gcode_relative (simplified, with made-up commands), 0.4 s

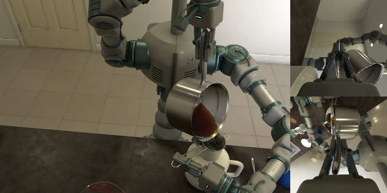R 344 67 491, 9 13 -99, -56 -81 -16, 13. L 485 27 208, -51 -86 1, 1 0 100, 1. Base. Camera 930 -23 905, -70 -8 -71, -11 99 0

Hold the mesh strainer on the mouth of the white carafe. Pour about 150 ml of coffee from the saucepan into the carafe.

T1 G91 G1 X-11.7 Y-15.4 Z-5.3 A3.1 B-2.2 C-0.1 S0.4
T2 G91 G1 X0.0 Y0.0 Z0.0 A0.0 B0.0 C0.0 S0.0
